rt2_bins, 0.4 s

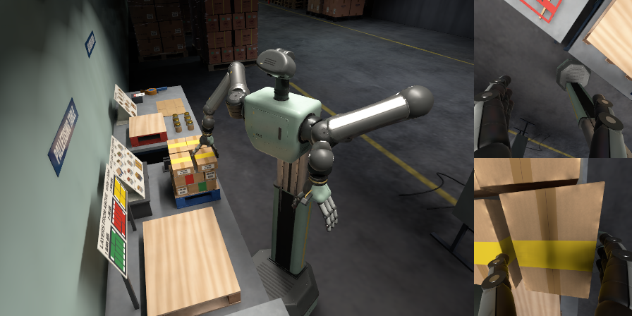R 24 -596 313, 15 -9 -98, -86 49 -18, 126, tips 0 -82 142, 23 80 144, 0 79 144, -23 80 143. L 330 353 611, 0 0 -100, 0 -100 0, 126, tips 0 76 145, 23 -74 147, 0 -74 147, -23 -74 147. Base. Camera 1063 703 1364, -60 -58 -55, -68 73 -3

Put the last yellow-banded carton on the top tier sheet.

0 136 124 131 124 122 128 0 128 128 128 128 128 128 128 128 128 128 128 128 128 129 128 128 128 128 0 128 128 128 128 128 128 128 128 128 128 128 128 128 128 128
